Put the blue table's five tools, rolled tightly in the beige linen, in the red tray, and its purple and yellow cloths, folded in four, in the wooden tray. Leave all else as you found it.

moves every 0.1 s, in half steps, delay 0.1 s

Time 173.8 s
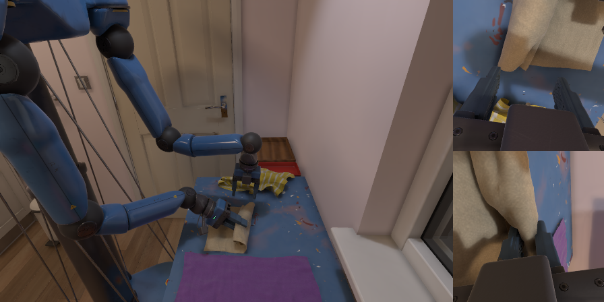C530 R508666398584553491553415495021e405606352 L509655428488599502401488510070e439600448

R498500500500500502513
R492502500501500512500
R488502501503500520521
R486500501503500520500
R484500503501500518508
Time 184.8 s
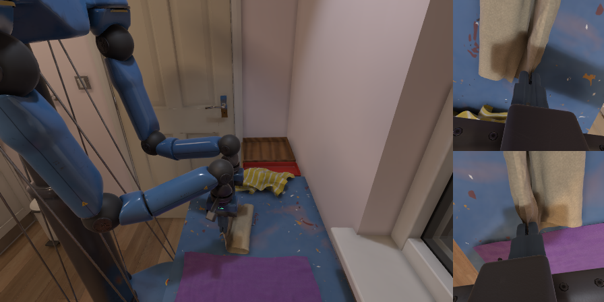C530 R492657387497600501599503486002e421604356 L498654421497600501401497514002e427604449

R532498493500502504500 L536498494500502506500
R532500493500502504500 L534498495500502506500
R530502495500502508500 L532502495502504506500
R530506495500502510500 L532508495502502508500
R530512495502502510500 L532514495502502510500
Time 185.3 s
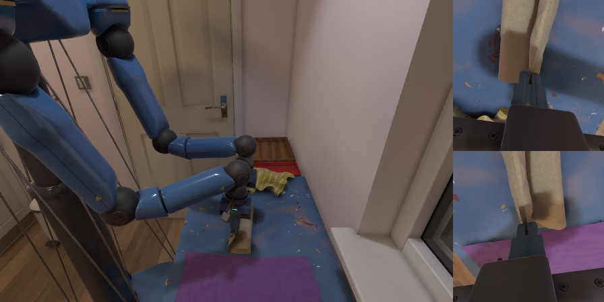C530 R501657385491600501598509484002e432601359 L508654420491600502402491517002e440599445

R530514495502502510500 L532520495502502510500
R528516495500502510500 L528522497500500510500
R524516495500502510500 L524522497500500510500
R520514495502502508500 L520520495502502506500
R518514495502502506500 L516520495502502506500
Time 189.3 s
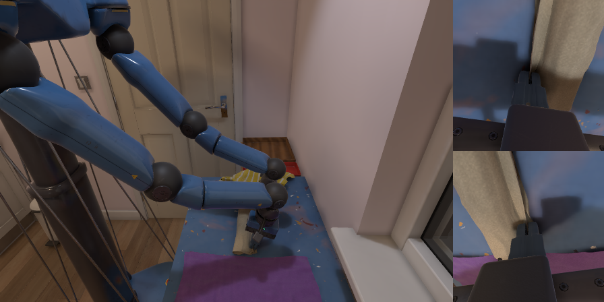C530 R514671383476597505595525481002e455588362 L520671417476597505405475519002e464583438

R500468500498500494500 L500470500498500494500
R500470500498500494500 L498470500500500494500
R492474502498500492500 L494470502500500492500
R484474503500498492500 L488468503498498492500
R474478505500498492500 L478468505498498492500
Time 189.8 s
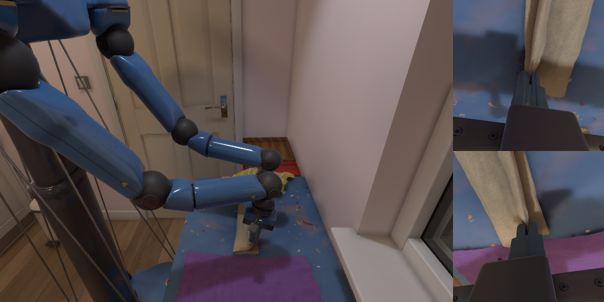C530 R513663383483598503597518481002e446594360 L519663418483598503403483519002e454591441

R466480507498498490500 L470470505500498492500
R460480508497498488500 L464472506499498488500
R458482506497498486500 L460474508497498484500
R456486508497498484500 L456478508495498484500
R456490508497496482500 L452484508497498484500
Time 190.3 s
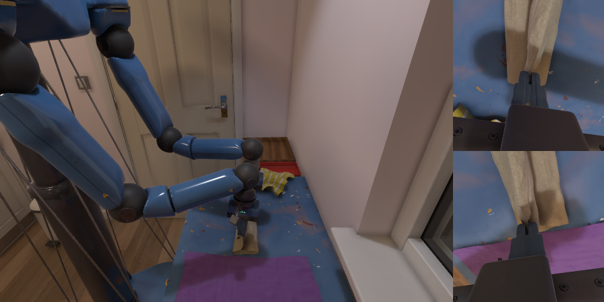C530 R502658385495600501598505483002e429602358 L509655419496600500402496517002e437601446

R456496508497496484500 L450494508497496484500
R454502508497496486500 L450504508497496486500
R456508508497496486500 L452508508499496488500
R458512508497496488500 L452512508499496488500
R462516508497496488500 L454520508497496486500
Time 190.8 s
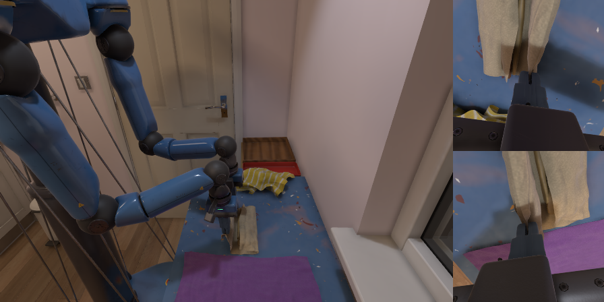C530 R490659387510600498599490487002e413606353 L496656422509600499401509513002e417606453

R464522506499498486500 L456526508497498486500
R466528505499498486500 L462534508497498486500
R468530505499498488500 L466540505497498488500
R472532505500498492500 L470542503500498490500
R476534505500500494500 L474540503500500494500
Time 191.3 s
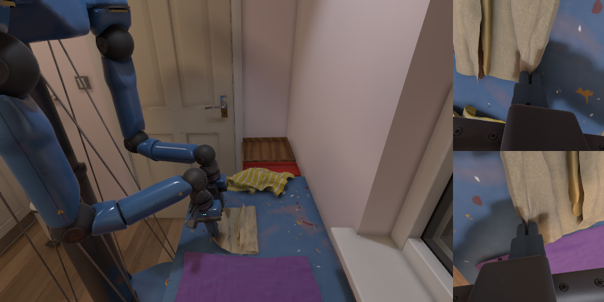C530 R481666389521598498597479489002e401606348 L485666424521598498403521511002e401606459

R480530503500500494500 L480534503500500496500
R486522501500500496518 L486526503500500496518
R492510500500500498500 L492514502
hold
R500500500
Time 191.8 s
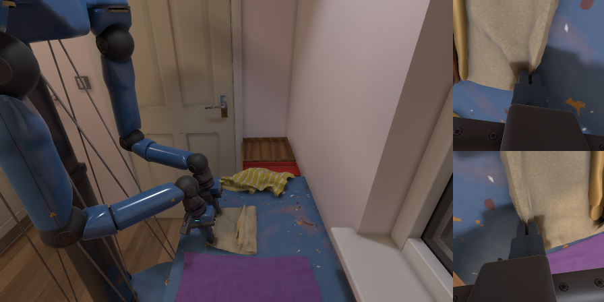C530 R478671389524597497596476489009e398606346 L482672424524597498404524511005e397605462

hold
hold
hold
hold
R498500500500500500503 L498500500500500498503
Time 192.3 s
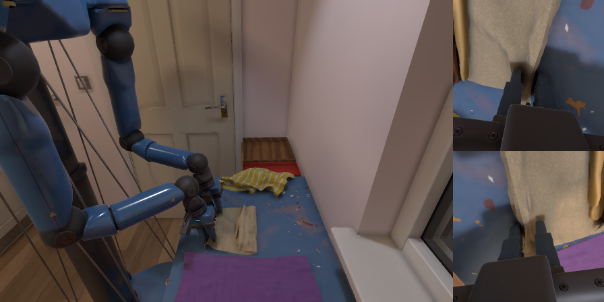C530 R478671389524597497596476489020e398606346 L482671424524597498403524511020e397605461

R494498500 L494498500
R488494501500500500507 L488494501500500500507
R482490501 L482490501
R480486501500500500503 L478486501500500500503
R482484501 L480484501
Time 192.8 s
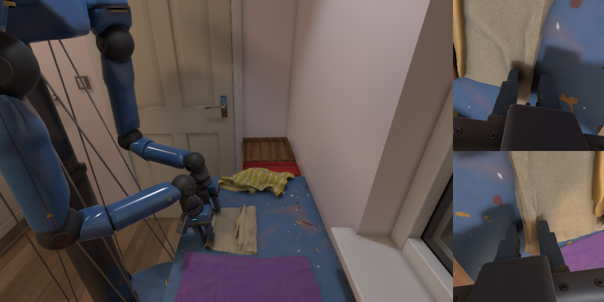C530 R474669389524597497596476489030e396606344 L478669424524597497404525511030e394605464

R486482501500500500507 L486482501500500502507
R496478500500500504500 L496478500500500504500
R506474502500500508506 L506474500500500508506
R516468501500500510500 L516470499500500510500
R524464499500500510507 L526464499500500510507
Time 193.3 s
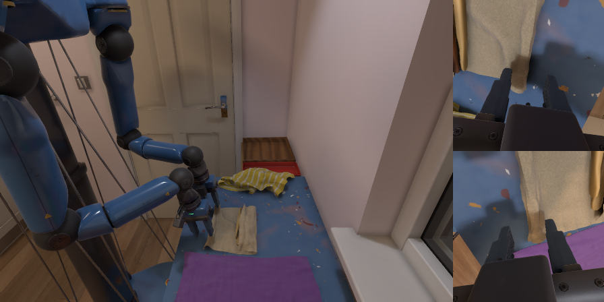C530 R474663390519598498597480489043e397606345 L478663424520598498403520511043e396605462

R532458499500500508500 L532458499500500510500
R534458499500500508500 L534458499502500508500
R522474499 L522474499502500504500
R506492500500500502500
hold
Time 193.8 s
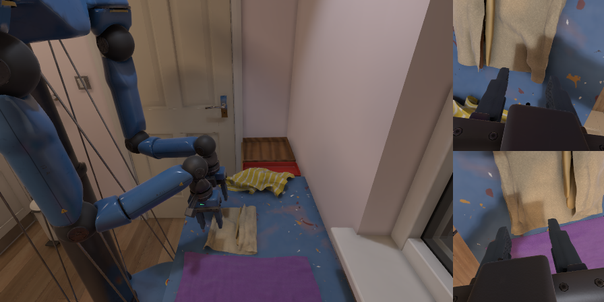C530 R480655389514599498598486489050e404606350 L485655424514599498402514511050e404606458

R498498500 L498498500
hold
hold
R524504491500500504496 L520504503500500504497
R545508482502500508493 L538506506500498506500
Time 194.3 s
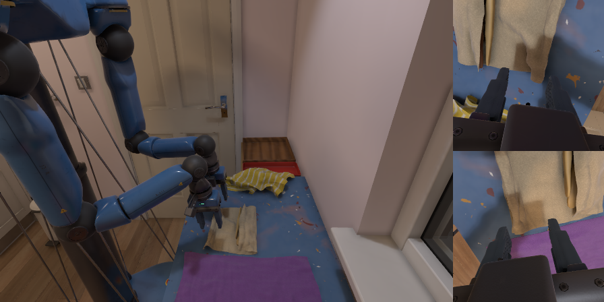C530 R482655388513599498599487489050e406606350 L486655424513599499401513511050e406606457

R551508480502498508500 L546506506500498508500
R551508480500498508500 L546506506500500508493
R551508480500500510495 L544506506500500506500
R549508480500500510500 L542506506502498506497
R547506480500498508496 L542506506502498506500
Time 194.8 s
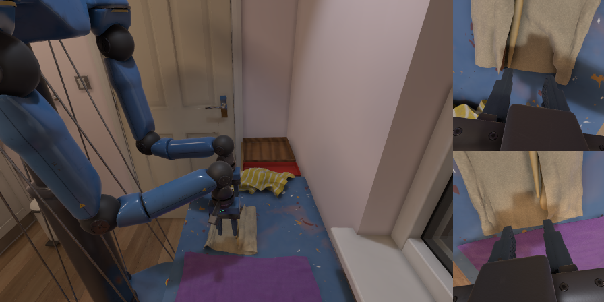C530 R496658383503600500599497490038e420604355 L499657426506600499401506510037e420605452

R545506482500498506500 L542504508500500506497
R528504489500500504500 L542506508500500508500
L540506506
R500498500 L524502503500500502500
hold
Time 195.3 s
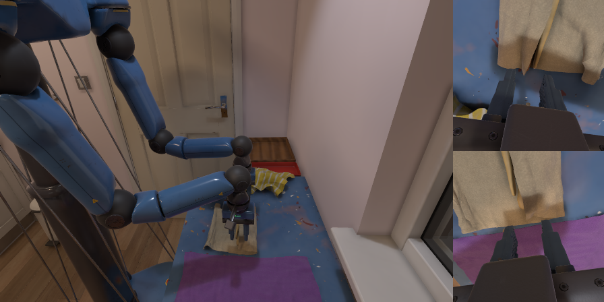C530 R503659380500600500600500490034e426603356 L509659428500600500400500510034e432603450

hold
hold
R500500510500516500500 L497494518500500500503
R503498518500530500497 L496490536500500500504
R503498520500534500500 L496490542
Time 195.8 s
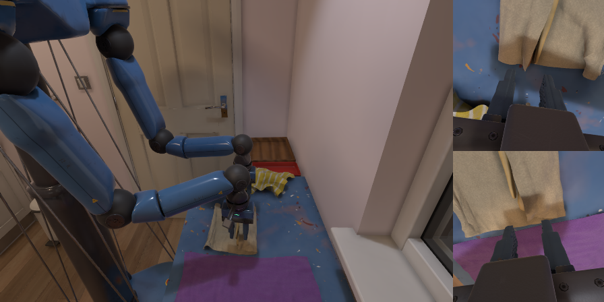C530 R503658382500600500598500479034e427602357 L508657432500600500400500510038e430603451

R501498520500536500500 L494490544
R499498522500536500500 L492488542
R501498520500536500500 L494488538
R503498518500536500500 L497494524
R503500520500536500500 L498498508502500502503
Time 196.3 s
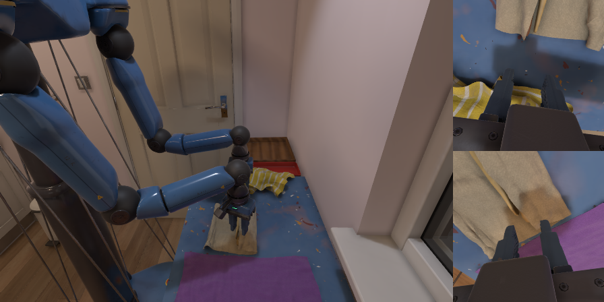C530 R503658388500600500585500447031e429602359 L507655442501600499400501510038e428604453

R501500522500534500500 L500500500
R501500522500532500500 L500500498500500500500
R503500522502532500500
R503502524502532500500
R503502526500532500500
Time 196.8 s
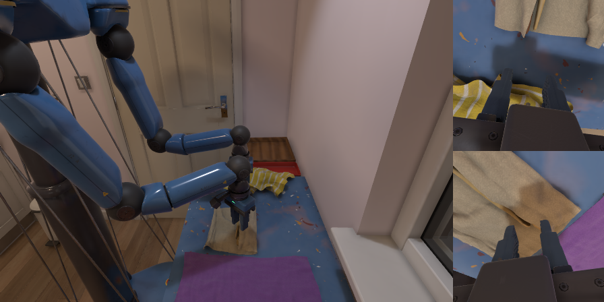C530 R504658395500600500561500420031e431601361 L507655442500600500400500510041e428604453

R503504528500532500497
R503504526500532500500
R503504526500532500500
R503504524500532500500
R503506522500532500500
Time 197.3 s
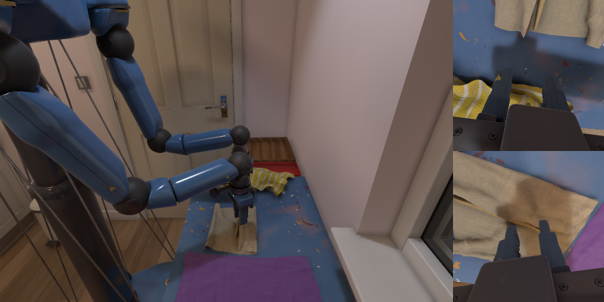C530 R505660402500600500533500405028e434599365 L507655442500600500400500510041e428604453

R503506522500532500500
R501506520500532500500
R501506516500532500500
R503506514502532498500
R500508510502532498500
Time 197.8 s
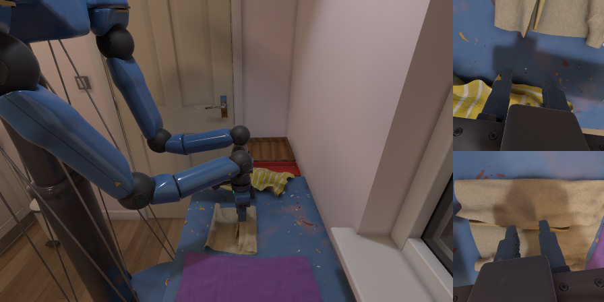C530 R506662406500600500505500400028e436598368 L507655442500600500400500510041e428604453

R498508504500530500500
R500510502500518500500
R500512502
R500516500
R500516500
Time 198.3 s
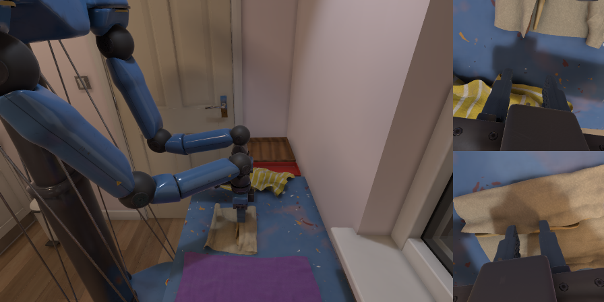C530 R506665407500600500490500400028e436597368 L507655442500600500400500510041e428604453

R500516500
R500514500
R500510498
R498510498
R498512500
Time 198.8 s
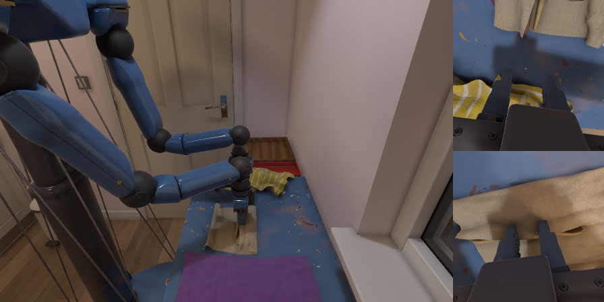C530 R506667407501600500490500400028e437597368 L507655442500600500400500510041e428604453

R498514498
R498514498
hold
hold
hold
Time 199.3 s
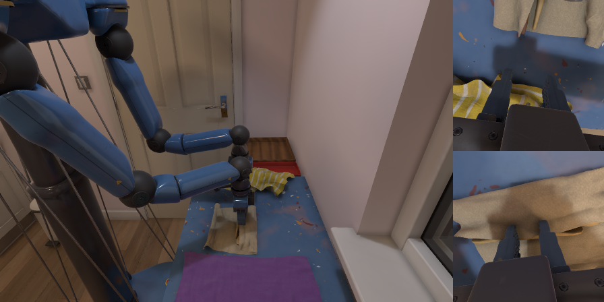C530 R506667407501600500490500400028e437597368 L507655442500600500400500510041e428604453

L504500502
L506500502
hold
hold
hold
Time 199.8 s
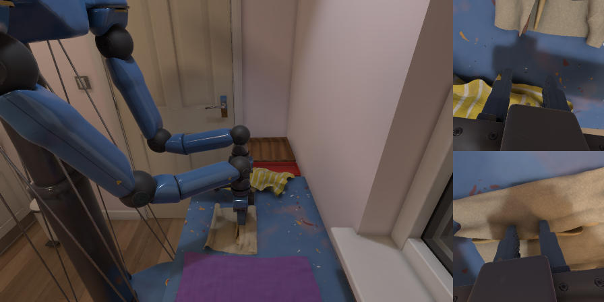C530 R506667407501600500490500400028e437597368 L507655442500600500400500510041e429604453

R498510498
R498506498500500502494
hold
R498506500
hold
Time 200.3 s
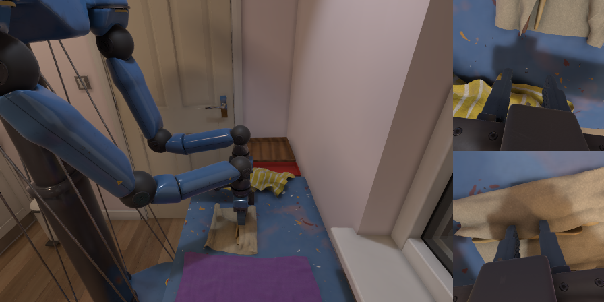C530 R506667407500600500490500400023e437597368 L507655442500600500400500510041e429604453

R498506498500500500495
hold
hold
R498506500500500502495
hold
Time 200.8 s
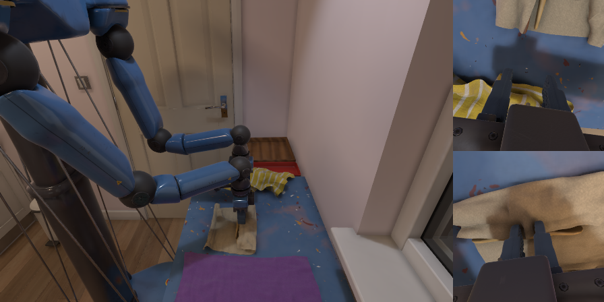C530 R506667407500600500490500400013e437597368 L507655442500600500400500510041e429604453

hold
R498506498500500500496
hold
hold
R498506500500498502497
